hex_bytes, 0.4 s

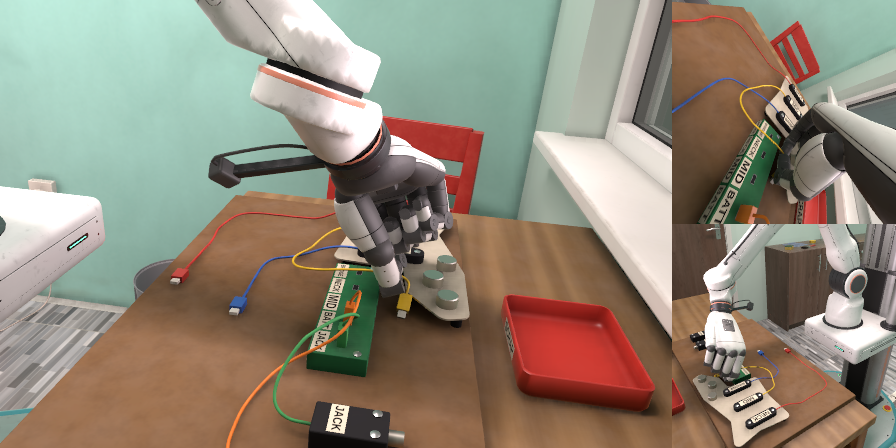R 92 310 550, 37 93 -7, 21 -1 98, 0, tips 25 58 154, 27 74 157, 9 62 92, -14 58 82, -31 58 75. Base. Camera 1106, 2 40 92, 100 -6 0

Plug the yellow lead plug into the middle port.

8137FF6CC800800800FFF80080080080080080080181D7E87F88127FA7F78117EC800800800
